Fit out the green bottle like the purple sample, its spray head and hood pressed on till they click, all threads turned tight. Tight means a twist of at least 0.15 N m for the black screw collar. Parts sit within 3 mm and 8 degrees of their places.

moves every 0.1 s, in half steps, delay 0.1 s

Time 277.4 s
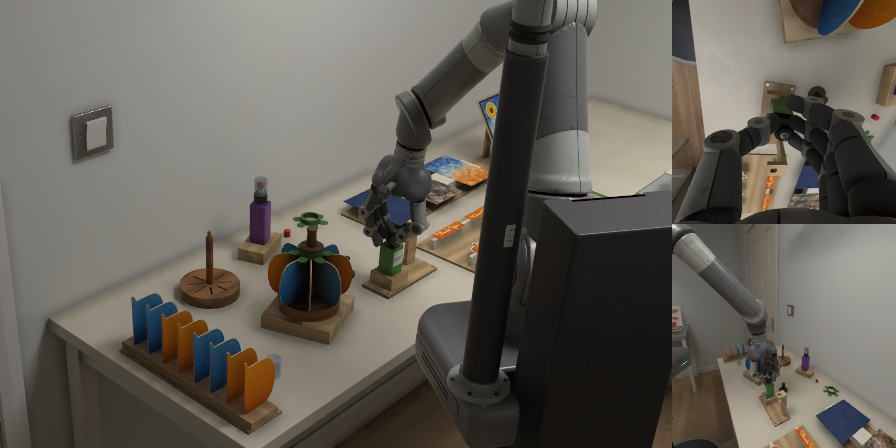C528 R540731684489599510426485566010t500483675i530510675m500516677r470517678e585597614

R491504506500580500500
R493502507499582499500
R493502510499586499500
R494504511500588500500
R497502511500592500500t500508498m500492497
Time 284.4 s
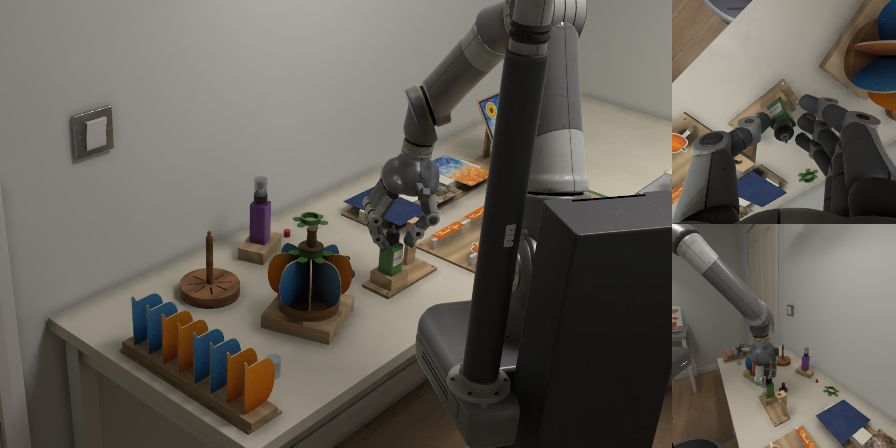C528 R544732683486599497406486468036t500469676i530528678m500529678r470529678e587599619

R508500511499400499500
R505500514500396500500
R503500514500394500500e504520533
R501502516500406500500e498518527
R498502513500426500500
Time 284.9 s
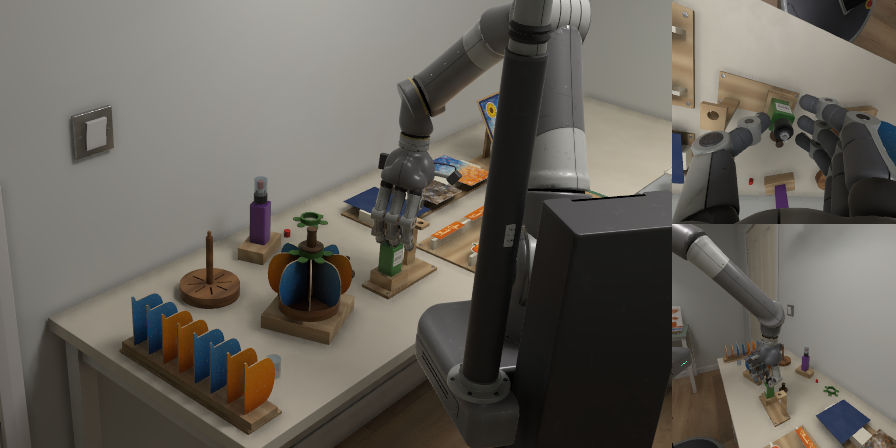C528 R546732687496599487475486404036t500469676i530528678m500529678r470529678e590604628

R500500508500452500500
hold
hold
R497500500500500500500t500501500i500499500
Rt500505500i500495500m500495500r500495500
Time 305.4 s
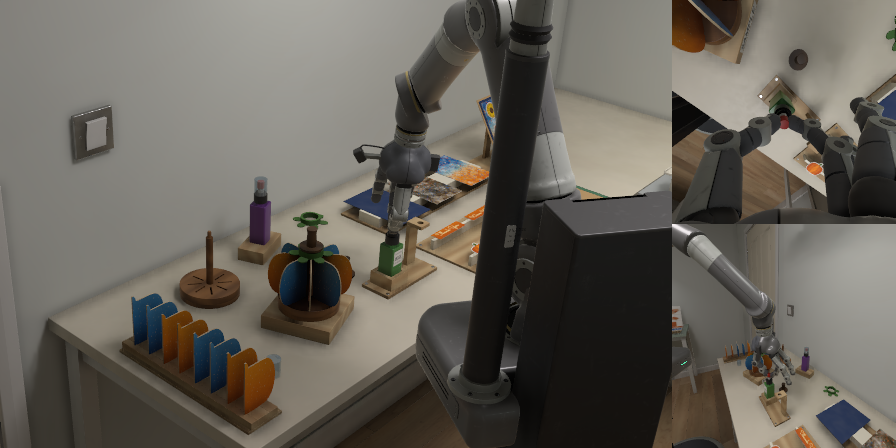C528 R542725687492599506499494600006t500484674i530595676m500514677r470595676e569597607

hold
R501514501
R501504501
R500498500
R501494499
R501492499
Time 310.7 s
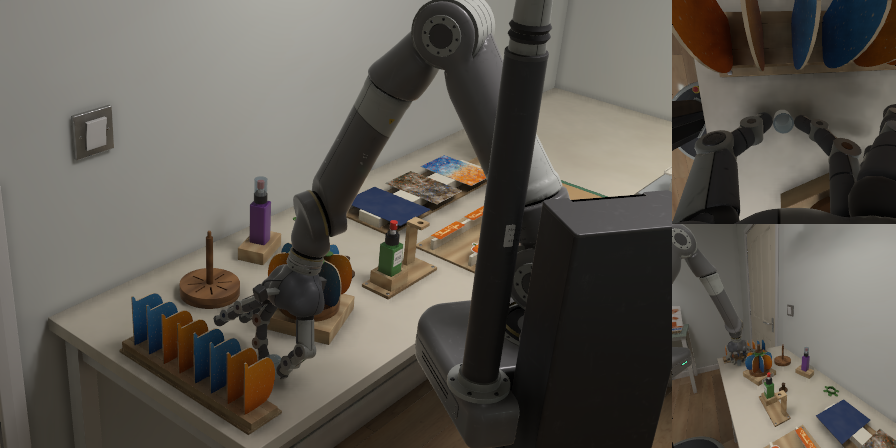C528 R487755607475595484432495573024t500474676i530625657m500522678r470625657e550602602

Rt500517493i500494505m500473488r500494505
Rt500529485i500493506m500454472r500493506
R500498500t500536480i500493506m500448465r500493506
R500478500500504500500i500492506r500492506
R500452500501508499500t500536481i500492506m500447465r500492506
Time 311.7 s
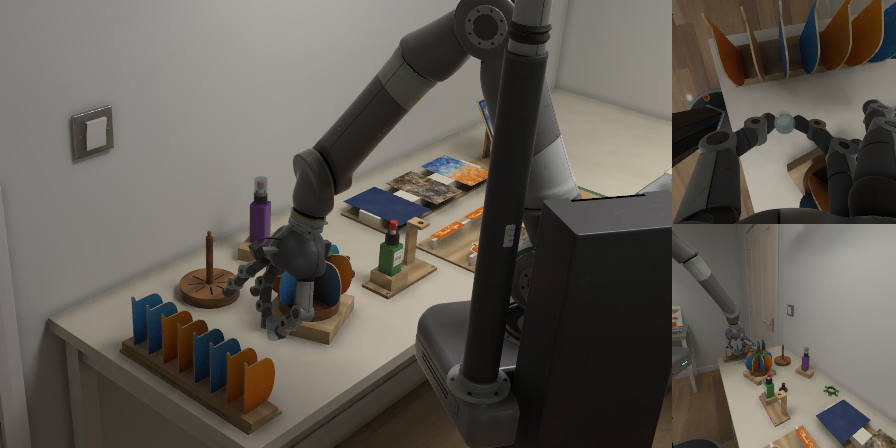C528 R487728607476596488445497583019t500478675i530606671m500521678r470606671e570591584

R526390536506538497500
R546414559508548500500
R561440577511554503500i500495502r500495502
R568468590511554503500
R572486597510552502500
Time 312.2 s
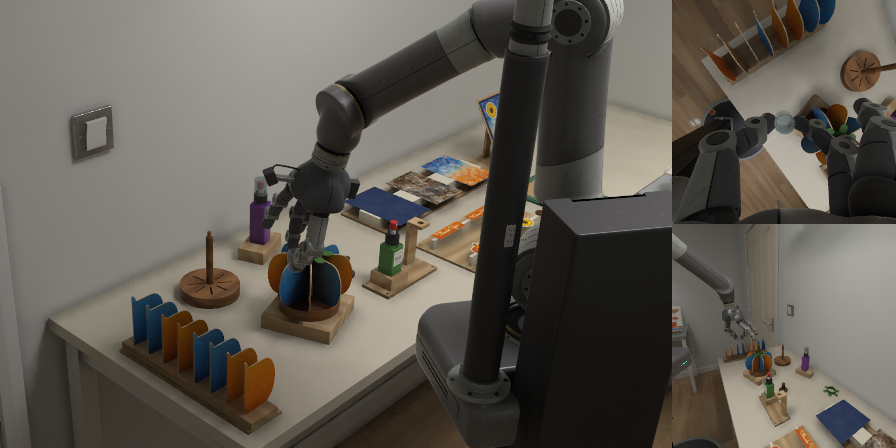C528 R499704622473596506485490598019t500478675i530597675m500521678r470597675e593588576

R574496599506550500500
R574498599501550499500
R575496600500550503500
R575496600501550507500
R576498599501550507500
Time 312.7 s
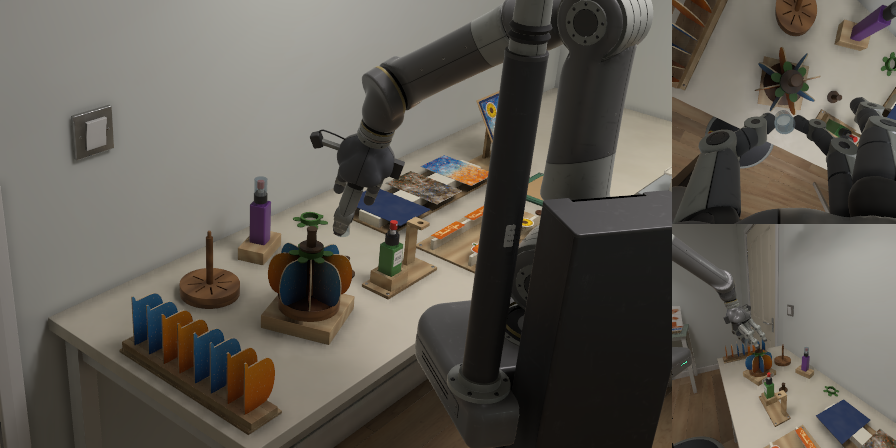C528 R520703649477595519532489594019t500478675i530595676m500521678r470595676e596588575

R576498599501550507500
R572504600499550504500
R571512596494550500500
R560534581493546498500
R546552564496542501500
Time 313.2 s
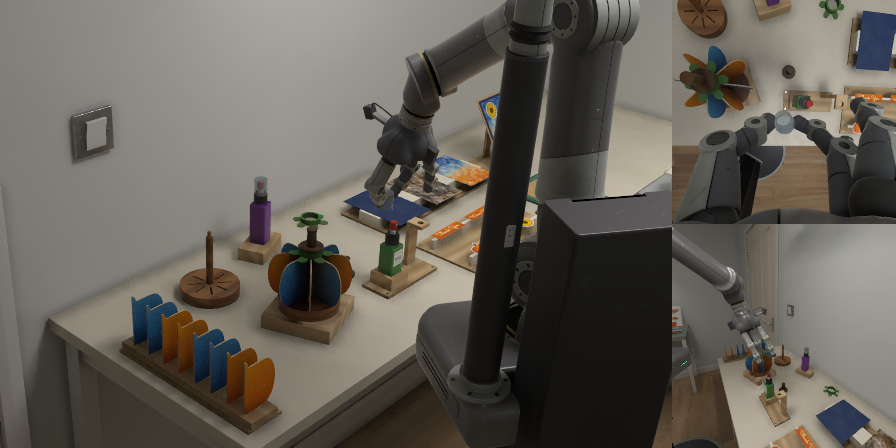C528 R540704676484595526572494569019t500478675i530595676m500521678r470595676e588588584

R528554537500530500500
R513544513503516500500
R501526501
hold
R500500500500500500500
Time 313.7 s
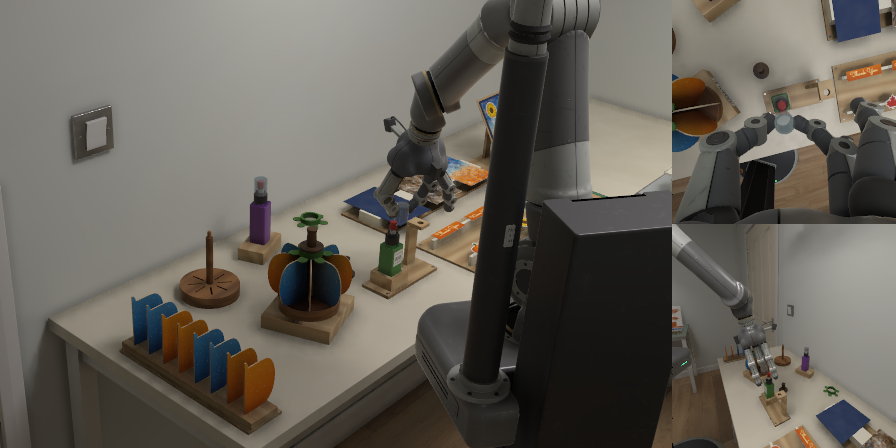C528 R545715683488595527584495554019t500478675i530595676m500521678r470595676e582590590

hold
hold
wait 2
R490504510501500499500
R483510520e469506517
R484522518500500497500e466508519
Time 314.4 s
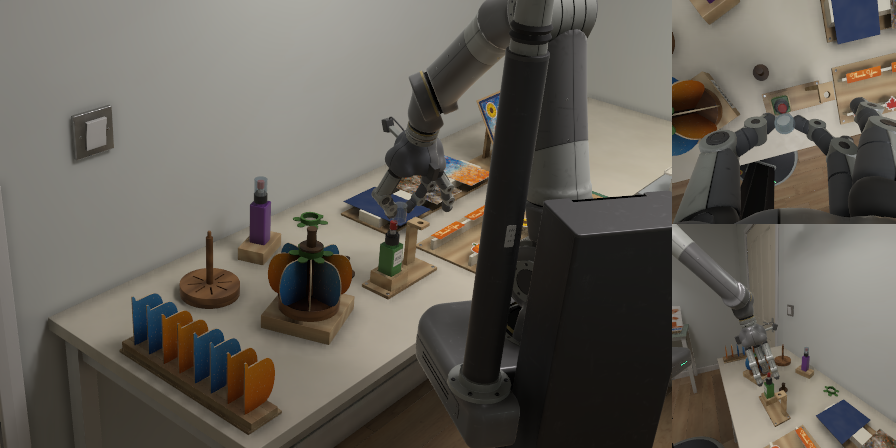C528 R544716685489595528584494554019t500478675i530595676m500521678r470595676e579590592

R489530511
R497530506501500499500
R501526501
R501520499
R500512500
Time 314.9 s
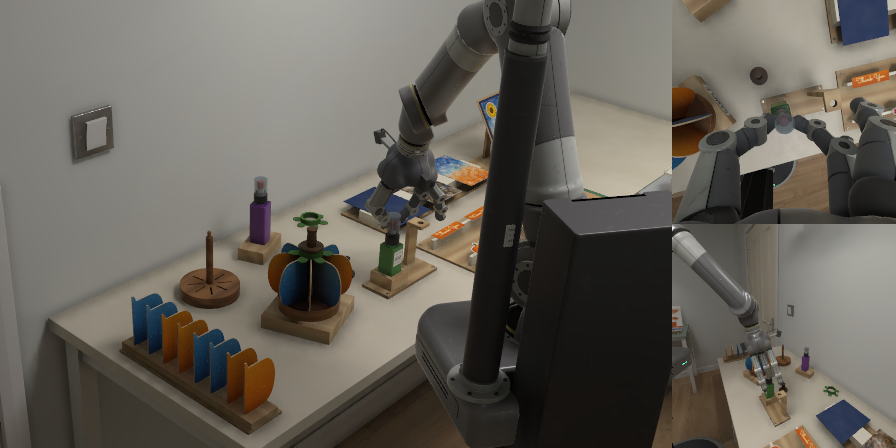C528 R542724686490596528584493554019t500478675i530595676m500521678r470595676e574593597

R500508500
R500506500
hold
hold
R501500499
hold
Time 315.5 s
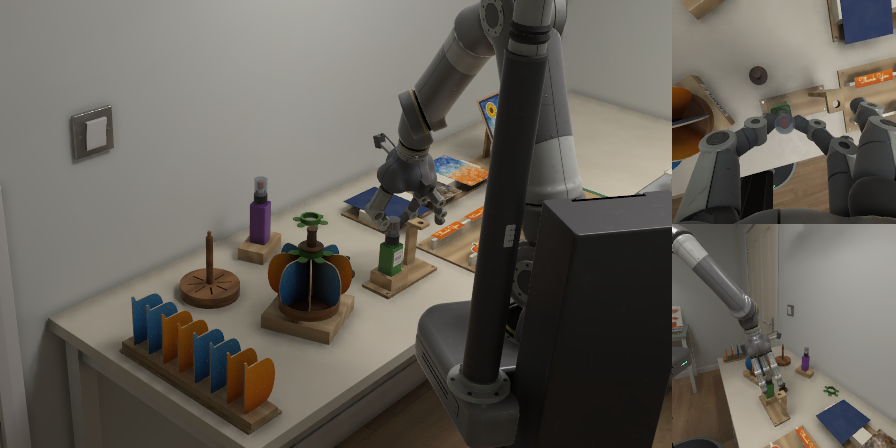C528 R542725686490595528584493554019t500478675i530595676m500521678r470595676e573593598

R500500500
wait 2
R500502500
R500504500
R500508500t500534482m500446464
R500512500
R500518500
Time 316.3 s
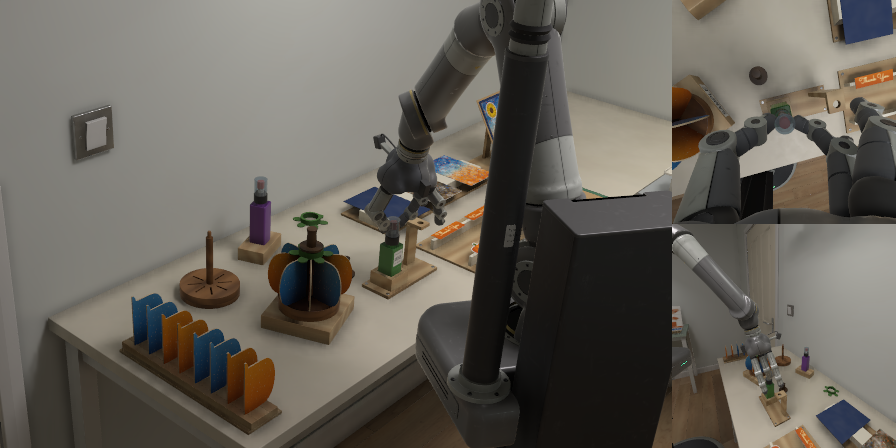C528 R542726686490595529584493554019t500478675i530595676m500521678r470595676e573593598

R500524500
R500526500t500535481m500447465
R500530500
hold
R501528501
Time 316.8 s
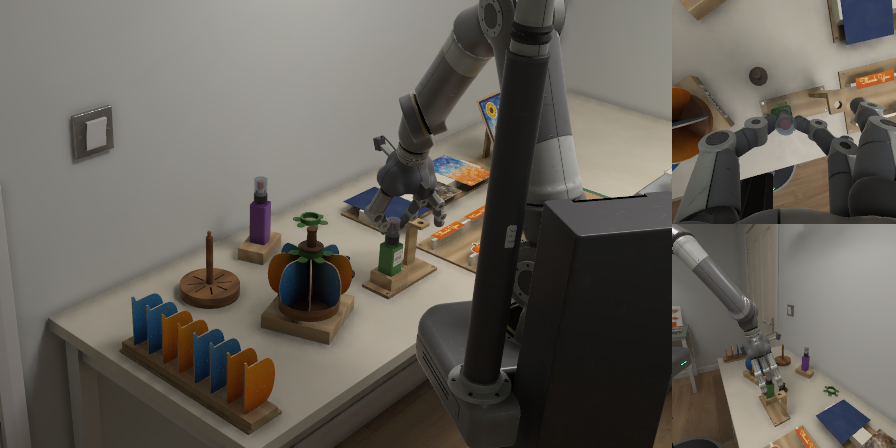C528 R542726686490595529584493554019t500480674i530595676m500522677r470595676e572593599

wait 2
R501518501
R501508499
R501500499
R501494499
R500494500
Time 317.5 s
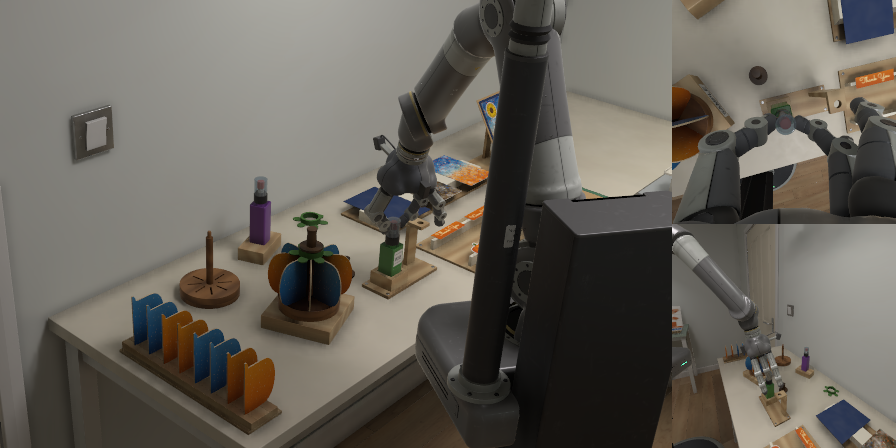C528 R542726686490595528584493554019t500479674i530595676m500522677r470595676e573593598

hold
hold
hold
R500502500t500518493m500470487
R500504500t500501500m500499500
Rt500499500m500501500
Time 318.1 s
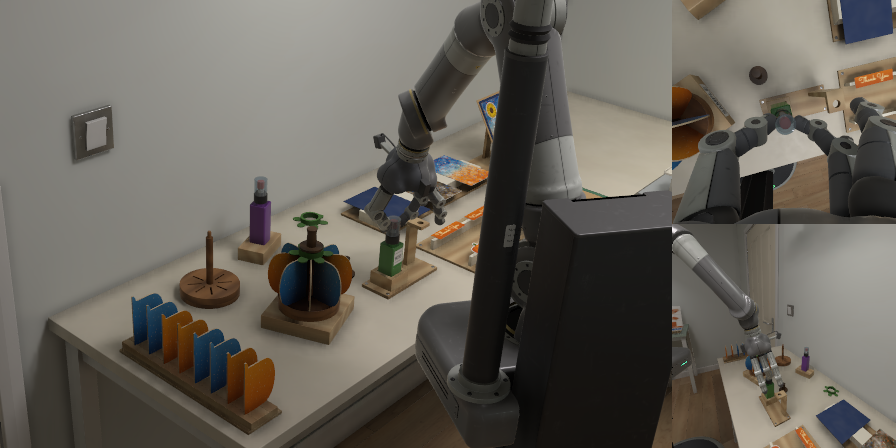C528 R542725686490595528584493554020t500478674i530595676m500522678r470595676e573593598

Rt500498500m500502500
Rt500497499m500502499
Rt500491500i500509496m500507500r500508496
Rt500480501i500517491m500518500r500517491
R500496500t500483501i500517490m500515500r500517491
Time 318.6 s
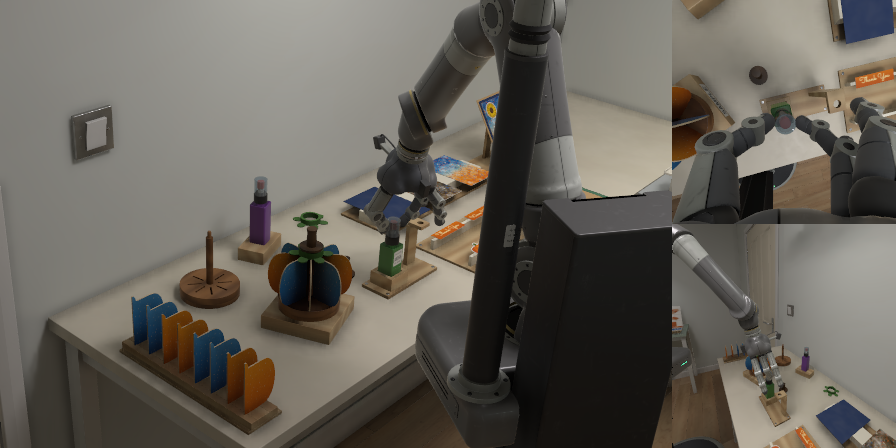C528 R542726686490595528584493554032t500472674i530599674m500528678r470598674e573593598

R501478499t500488501i500516489m500510500r500516490
R503456497i500515489r500514489
R507436485501500501500r500511491
R513424470500500503500i500507494r500508493
R520426455500500503500
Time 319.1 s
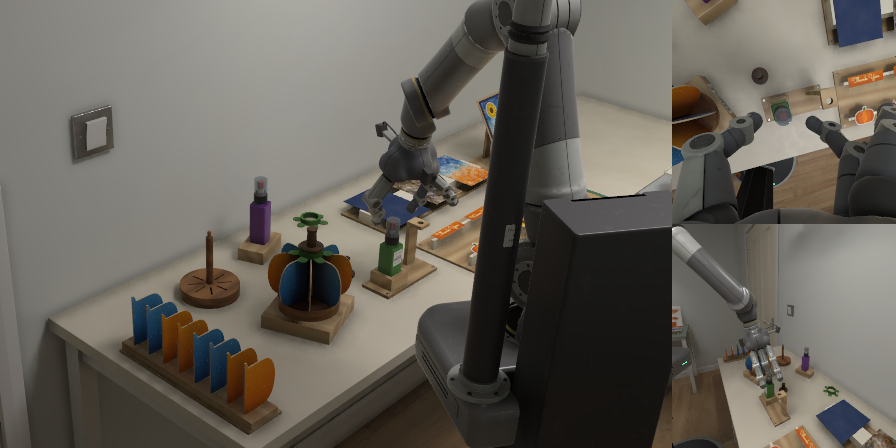C528 R543714684489595529584493554059t500458676i530623659m500541678r470621659e583589588

R526438447501500504500
R523454455
R515468469
R506486486
hold
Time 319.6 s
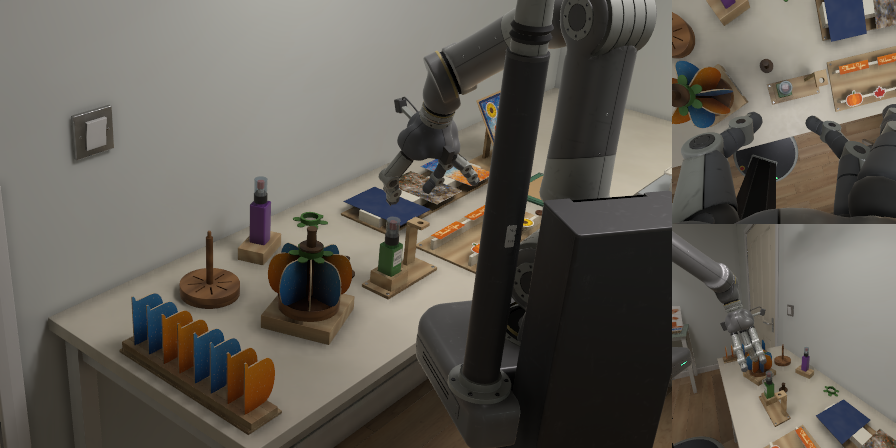C528 R548701673487595530584495554059t500458676i530624657m500541678r470624657e598588575

hold
R500500500
hold
hold
hold
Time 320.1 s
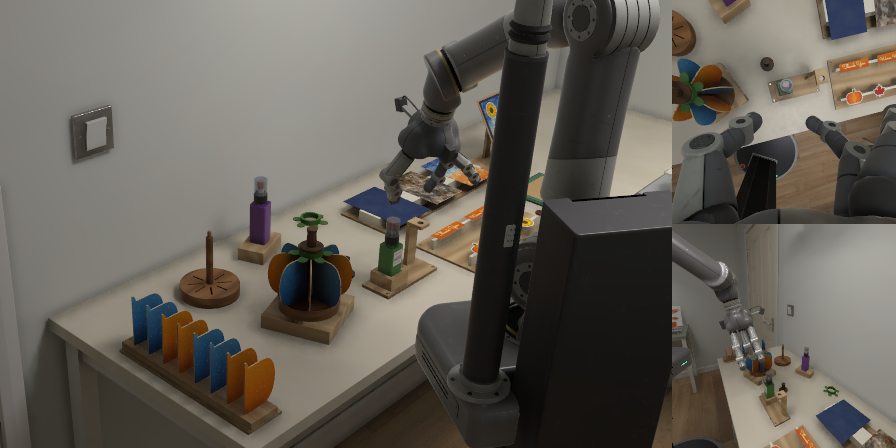C528 R549701673487595529584495554059t500458676i530624657m500541678r470624657e598588575

hold
hold
hold
hold
hold
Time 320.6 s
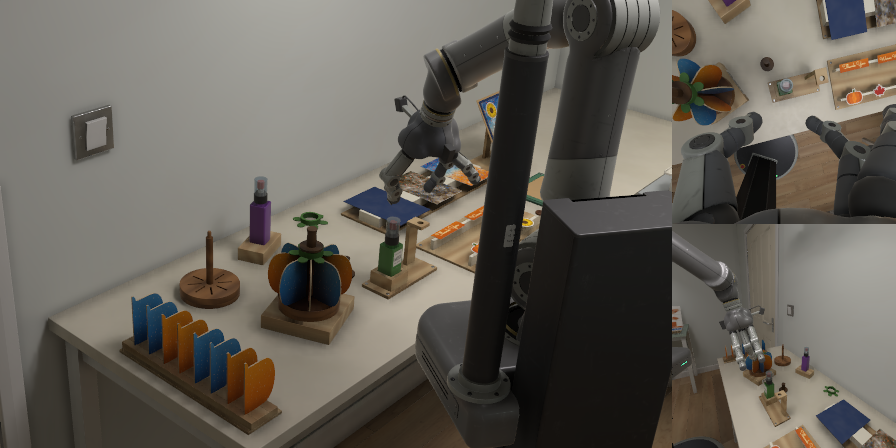C528 R549701673487595529584495554059t500458676i530624657m500541678r470624657e598588575

done
